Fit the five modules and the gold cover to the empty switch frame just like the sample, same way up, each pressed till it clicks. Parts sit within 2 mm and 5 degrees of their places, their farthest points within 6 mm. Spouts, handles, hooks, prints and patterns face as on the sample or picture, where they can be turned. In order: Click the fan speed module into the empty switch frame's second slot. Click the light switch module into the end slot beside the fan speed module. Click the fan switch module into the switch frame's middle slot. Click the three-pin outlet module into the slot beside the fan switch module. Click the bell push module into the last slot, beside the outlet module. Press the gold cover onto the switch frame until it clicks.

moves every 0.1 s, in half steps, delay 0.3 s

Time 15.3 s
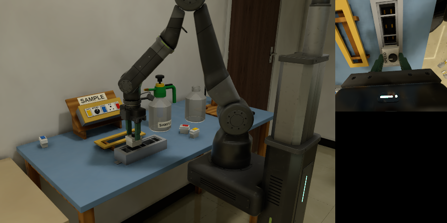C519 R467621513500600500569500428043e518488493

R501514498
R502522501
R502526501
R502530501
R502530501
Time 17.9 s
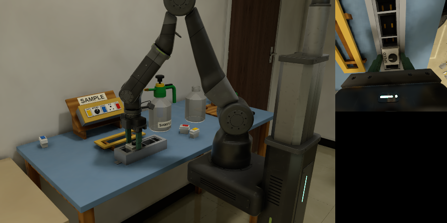C519 R467630512499600499569500428057e510492493

hold
R502500501
hold
hold
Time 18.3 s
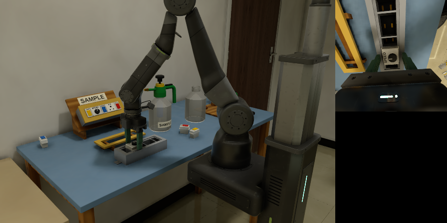C519 R467630512499600499570500428062e510491493

hold
R502484501
R505466504500504500500
R516444511500510500500
R526428518500516500500
R542430529500524500500
R551444538500532500500
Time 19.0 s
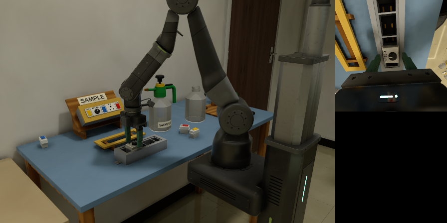C519 R467625513499600500568500427062e517488493

R556462544500536500500
R556474544500538500500
R558484542501538498500
R558490544501536498500
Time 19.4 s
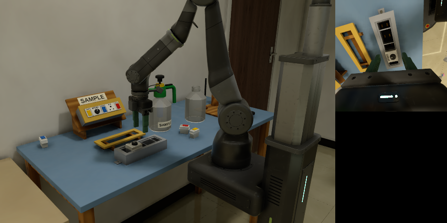C519 R476611520499600500552500415062e534483494

R558496544501536498500
R560496545500536500500
R562498545500536500500
R563498548501536498500
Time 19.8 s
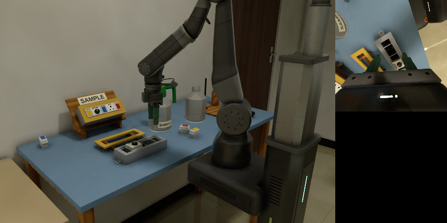C519 R489608529499600500526500403062e542481495

R566498551501538498500
R570498552501538498500
R572500554502536499500
R572504554502536499500
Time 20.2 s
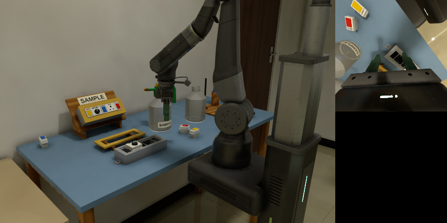C519 R503608540499600499498499400062e548480496

R563512548501536498500
R553520541501536498500
R546524536501536498500
R542528535500536500500
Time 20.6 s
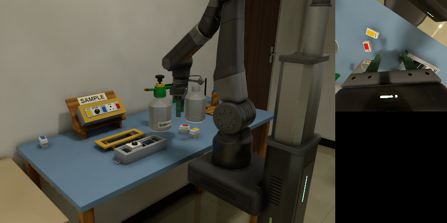C519 R518608551499600500470500405062e550480499

R538532532500534500500
R534538527501532498500
R525542520502524499500
R517544513502516499500
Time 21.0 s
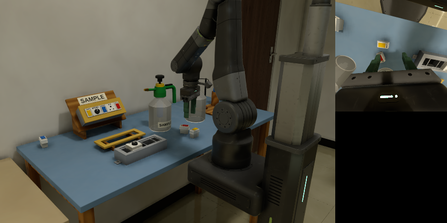C519 R528614559499600499445499417062e547482508

R508536507500508500500
R502526501500502500500
R501514498
hold
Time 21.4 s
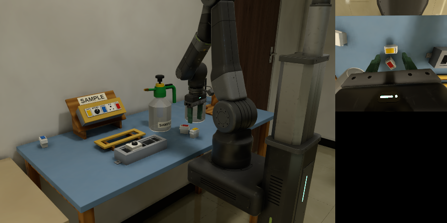C519 R533623563500600500432500427062e542485518

hold
hold
hold
hold
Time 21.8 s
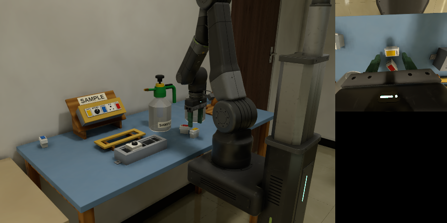C519 R533626563500600500432500427062e541486520

R498498499
hold
R499500498
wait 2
R499508498
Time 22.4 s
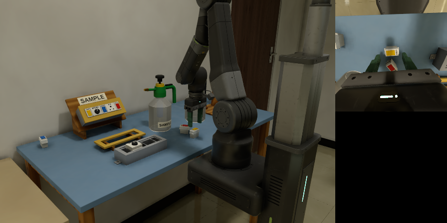C519 R533626563500600500432500427062e541486520

R499518496
R499528496
R499532498
R500528500
R500518500
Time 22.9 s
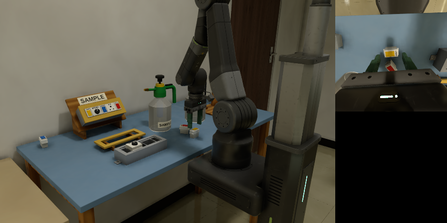C519 R533629563500600500432500427062e538487523

R501508498
hold
hold
R500498500500502500473
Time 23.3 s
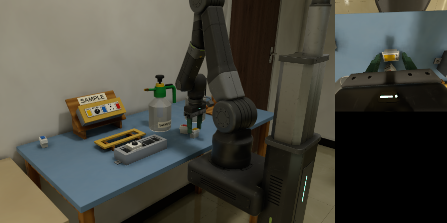C519 R533634563500600500432500427062e535490528

hold
hold
hold
R501500498
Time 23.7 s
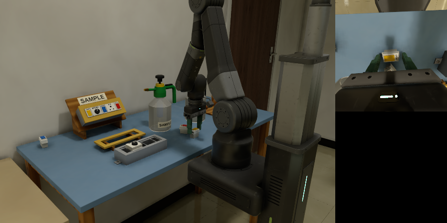C519 R533634563500600500431500427054e535490528

hold
hold
R501500498500500500490
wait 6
R499484498
R493468494500504500500
R478448483500516500500
R462436472500526500500
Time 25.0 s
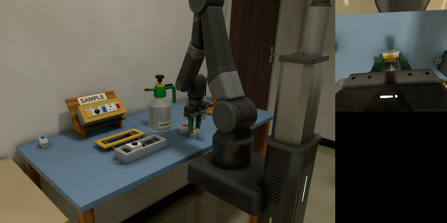C519 R533634562500600499431500427043e536489527

R450438464500532500500
R445448461500536500500
R443454460500538500500
R442458458499538502500
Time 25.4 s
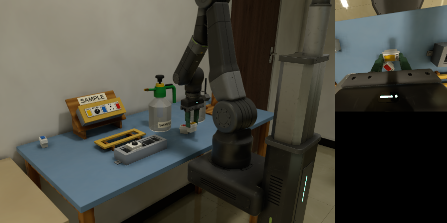C519 R527622558500600500422500438043e541483511

R440462457499538502500
R438466455499538502500
R435468452498538501500
R432468449498538501500
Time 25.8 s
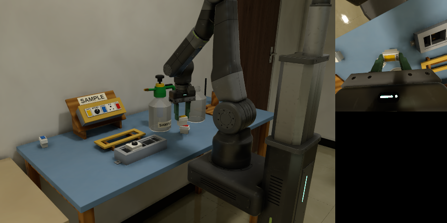C519 R514612549500600500407500463043e546481500

R427468443500538500500
R422470438500538500500
R419476434499538502500
R418484432498538501500
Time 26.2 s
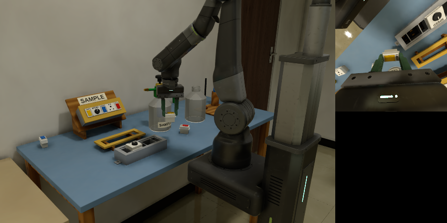C519 R499605539500600500400500491043e547480495

R424492434498538501500
R430502440499538502500
R438512448499538502500
R447518455498538499500
